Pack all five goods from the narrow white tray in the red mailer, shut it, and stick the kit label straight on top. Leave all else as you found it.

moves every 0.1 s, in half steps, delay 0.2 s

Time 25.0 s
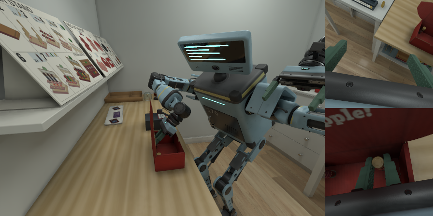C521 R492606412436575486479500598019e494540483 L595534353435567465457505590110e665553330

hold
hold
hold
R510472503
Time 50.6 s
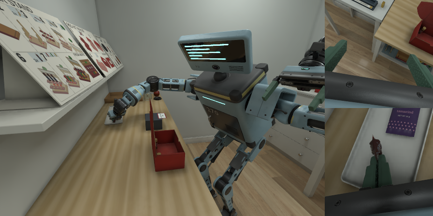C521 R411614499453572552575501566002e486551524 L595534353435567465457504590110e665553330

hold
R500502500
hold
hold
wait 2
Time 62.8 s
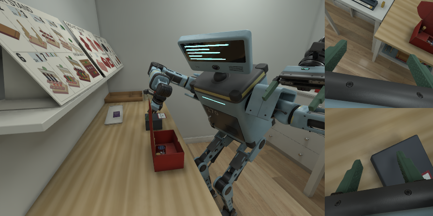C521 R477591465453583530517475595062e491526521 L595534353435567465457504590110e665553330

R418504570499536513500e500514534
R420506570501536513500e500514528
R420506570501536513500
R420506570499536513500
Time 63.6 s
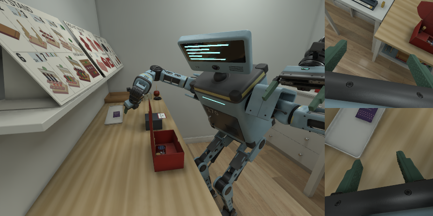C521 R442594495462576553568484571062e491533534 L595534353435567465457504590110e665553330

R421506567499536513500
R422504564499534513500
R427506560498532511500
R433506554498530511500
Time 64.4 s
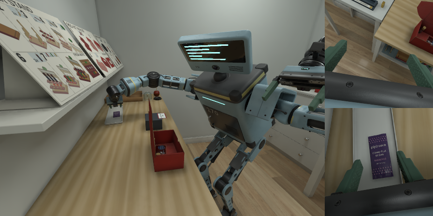C521 R410597522481572567596498529062e486544523 L595534353435567465457505590110e665553330

hold
hold
hold
hold
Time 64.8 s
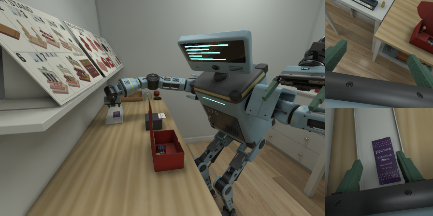C521 R407597524482572567597500526062e486546519 L595534353435567465457505590110e665553330

hold
R499500498
hold
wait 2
R500524511
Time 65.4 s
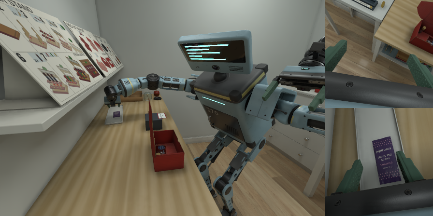C521 R407597523482572567597500526062e486546519 L595534353435567465457505590110e665553330

R501548519
R499564526
R499562524
R500550517
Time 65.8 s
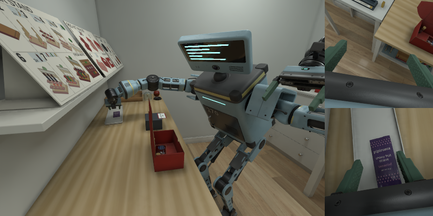C521 R407603526482572567597500526062e486549520 L595534353435567465457504590110e665553330

R499532509
R498522505
R500518504
R501510502
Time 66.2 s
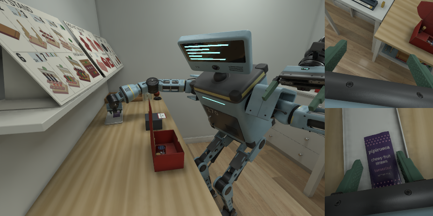C521 R407613530482572567597500525062e485554522 L595534353435567465457504590110e665553330

R500504500
hold
hold
R500500500
R500498500500500500460
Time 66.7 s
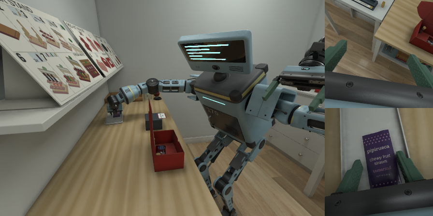C521 R407615530482572567597500525062e485555522 L595534353435567465457504590110e665553330

R500496500500500500460
R500498500500500500463
hold
hold
R500500500500500500497
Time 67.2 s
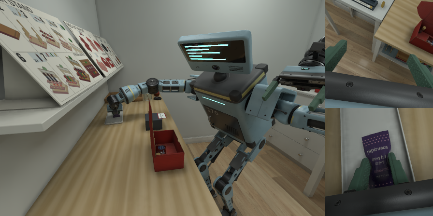C521 R407614530482572567597500526027e485555522 L595534353435567465457504590110e665553330

hold
hold
hold
hold
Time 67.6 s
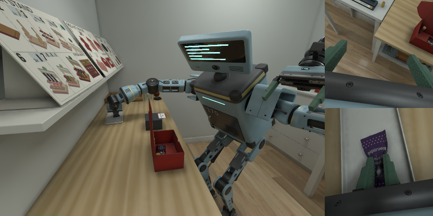C521 R407614530482572567597500525016e485555522 L595534353435567465457505590110e665553330

hold
R498500501500500500497
R497500499500500500496
hold
R502502499500500500497
hold
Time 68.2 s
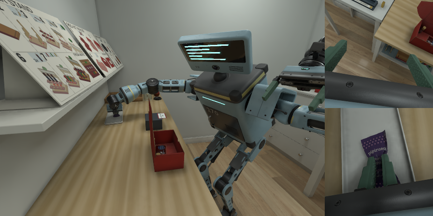C521 R407614530482572567597500525012e485555521 L595534353435567465457505590110e665553330

R500500500500500500497
hold
hold
hold
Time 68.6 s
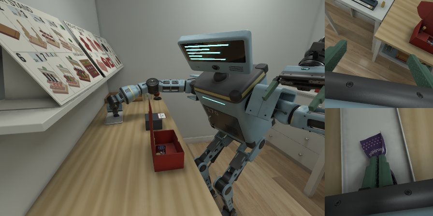C521 R407614530482572567597500525003e485555521 L595534353435567465457505590110e665553330

hold
hold
hold
hold
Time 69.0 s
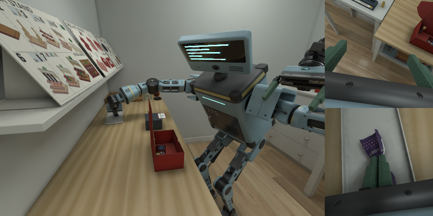C521 R407614530482572567597500525003e485555521 L595534353435567465457504590110e665553330

hold
hold
hold
hold
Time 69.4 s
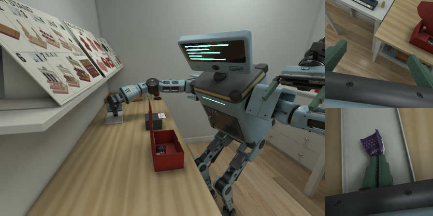C521 R407614530482572567597500525003e485555521 L595534353435567465457504590110e665553330

hold
R501504502500500500497
hold
hold
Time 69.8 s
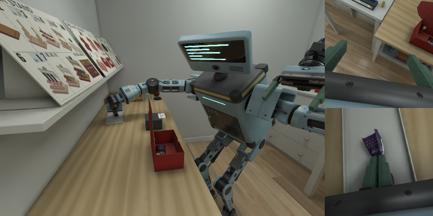C521 R407614530482572568597500525002e485555521 L595534353435567465457504590110e665553330

R498502501499500498508
hold
hold
R503474497
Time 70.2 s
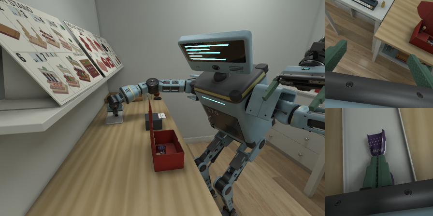C521 R407614530482572568597500526002e485555521 L595534353435567465457504590110e665553330

R510442487500498500500
R526424473500490500500
R544428459501480497500e515430550
R558448450502472495500
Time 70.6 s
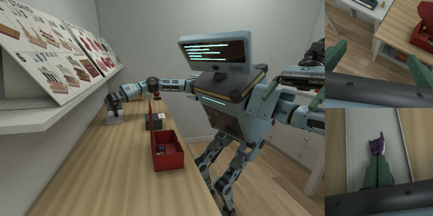C521 R408608528482572567596500526002e486551523 L595534353435567465457505590110e665553330

R569470446502468493500
R574482441501464491500
R576484441501464491500
R577486438501464491500
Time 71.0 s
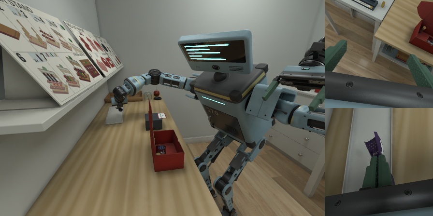C521 R420597518471572563589497545002e489539535 L595534353435567465457504590110e665553330

R577486438502464493500e513474517
R576486436502462493500
R578486436503462490500
R578486436503462490500
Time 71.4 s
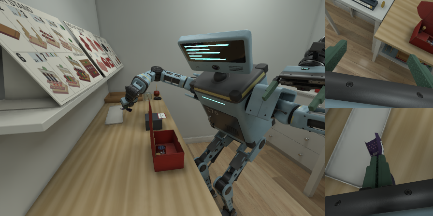C521 R436593505458573554573493568002e493534541 L595534353435567465457505590110e665553330

R578486436502462493500
R578486436502462493500e506474487
R578486436501464491500
R580486435501464491500
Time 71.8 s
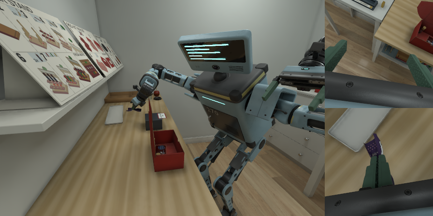C521 R453590491448575541551488585002e494530542 L595534353435567465457505590110e665553330

R580486435502462493500
R580486435502462493500e502474465
R579486433501462491500e504470460
R574488435501462491500
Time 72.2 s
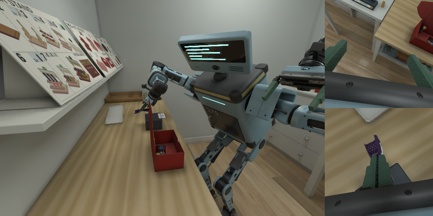C521 R471586478442577527524485596002e494525537 L595534353435567465457505590110e665553330

R568490437502462493500
R560492438502462493500e494500462
R553494437503462490500e489512461
R543496439501462491500
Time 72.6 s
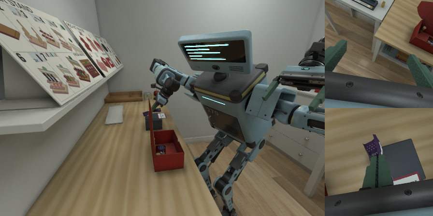C521 R487583464441580511496484599002e495520528 L595534353435567465457505590110e665553330

R535496441502462493500
R527498442502462493500
R521500443502462493500
R513504446500462494500
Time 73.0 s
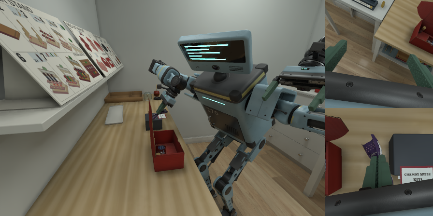C521 R497582451444583495467483593002e494521520 L595534353435567465457505590110e665553330

R509504445500464494500e497506486
R509504445502462493500
R509504445502462493500
R508506448502462493500
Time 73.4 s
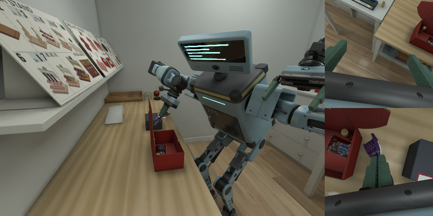C521 R500582439452586481442485580002e493523516 L595534353435567465457505590110e665553330

R508504448502462493500
R510504447502462493500
R510504447500462494500
R510504449502462493500e497512480
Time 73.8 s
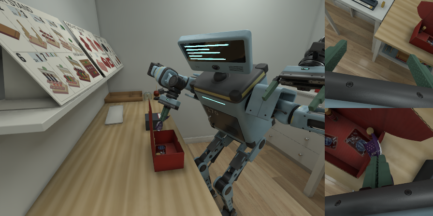C521 R502583428463588471421487560002e491526513 L595534353435567465457505590110e665553330

R510504449502462493500
R510504449502464493500
R510504449502462493500
R511504451502462493500
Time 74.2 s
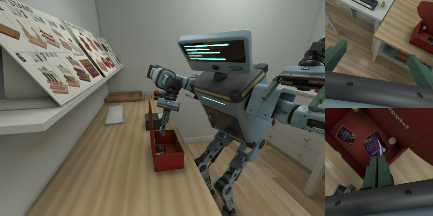C521 R504584416478590463407491535002e490529508 L595534353435567465457505590110e665553330

R511504451500462494500
R511502451500462494500
R510504453502464493500
R507502463500472496500
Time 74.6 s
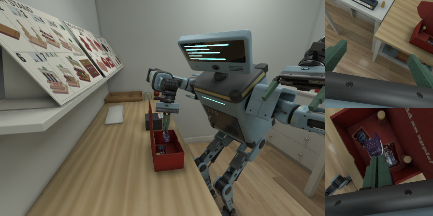C521 R507585405493591460400496508002e490535501 L595534353435567465457505590110e665553330

R506502476501482497500
R504500488499490498500
hold
hold
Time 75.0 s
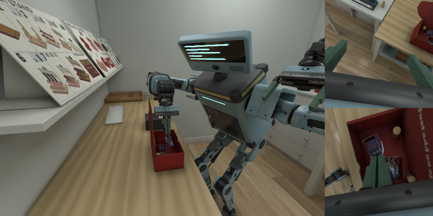C521 R508585397505592460401500487002e491539494 L595534353435567465457505590110e665553330

hold
hold
hold
hold
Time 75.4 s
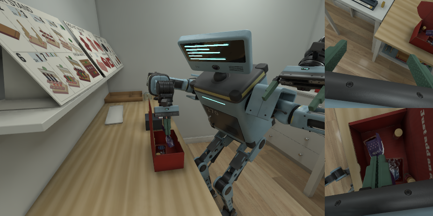C521 R508585397506591460401500485002e490539493 L595534353435567465457505590110e665553330

hold
hold
hold
hold
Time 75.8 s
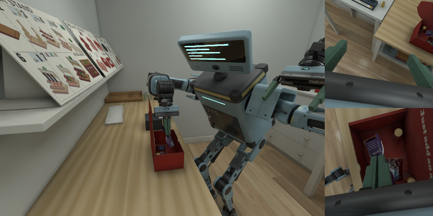C521 R508585397506591460401500485002e490539493 L595534353435567465457505590110e665553330

hold
hold
hold
hold
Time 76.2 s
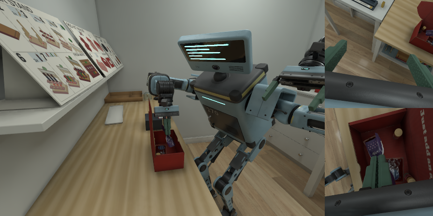C521 R508585397506591460401500485002e491539493 L595534353435567465457504590110e665553330

hold
hold
hold
hold
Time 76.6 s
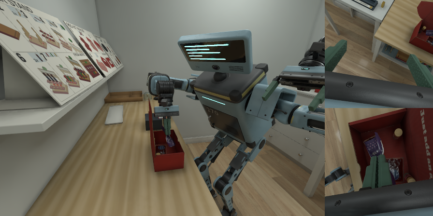C521 R508585397506591460401500485002e491539493 L595534353435567465457504590110e665553330

hold
hold
hold
hold
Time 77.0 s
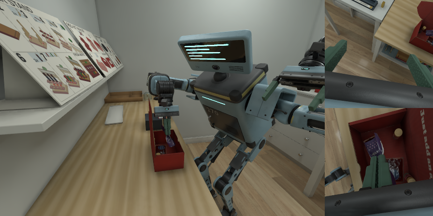C521 R508585397506591460401500485002e490539493 L595534353435567465457505590110e665553330

hold
R496530500500500500490
R494562500
R491582499e494534500
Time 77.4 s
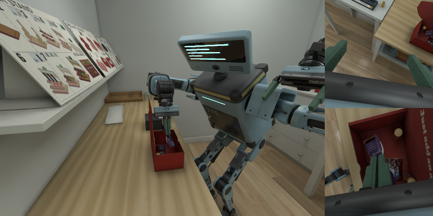C521 R508585397506591460401500485002e490539493 L595534353435567465457505590110e665553330

R491584499
R494572500
R496556501
R498544501
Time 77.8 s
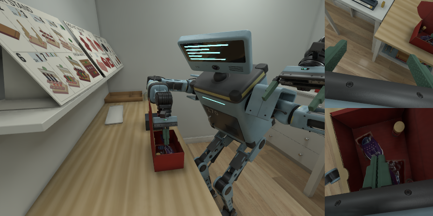C521 R507601396506591460401500485001e489546493 L595534353435567465457505590110e665553330

R500536500501500502540
R500520500500500500540
R500506500500500500540
R500500500500500500534
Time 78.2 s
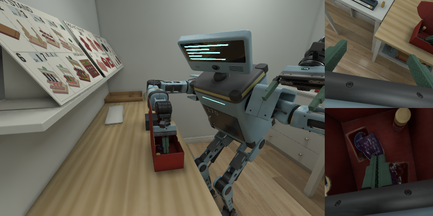C521 R506611397506591460401500485009e489552493 L595534353435567465457505590110e665553330

hold
hold
hold
hold
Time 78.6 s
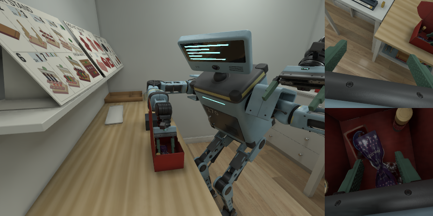C521 R506612397506591460401500485057e489553493 L595534353435567465457505590110e665553330

hold
hold
hold
hold
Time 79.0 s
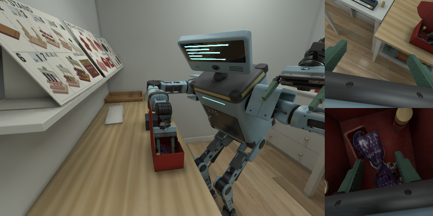C521 R506612397506591460401500485057e489553493 L595534353435567465457505590110e665553330

hold
hold
hold
hold
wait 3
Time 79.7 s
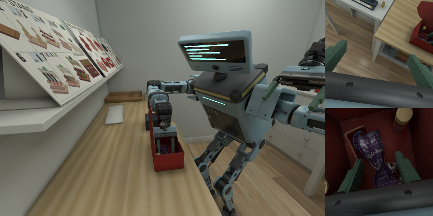C521 R506612397506591460401500485057e489552493 L595534353435567465457504590110e665553330

hold
hold
R500470500
R500438500
R501412502
